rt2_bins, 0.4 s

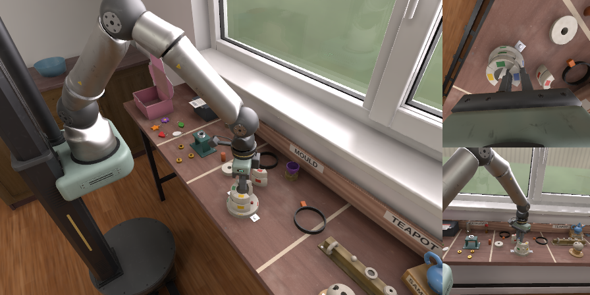R 370 -416 76, 1 1 -100, 72 69 1, 18. Base. Camera 19 -872 689, 40 66 -63, 83 -56 -5

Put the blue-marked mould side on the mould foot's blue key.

0 128 128 121 128 128 127 255 128 128 128
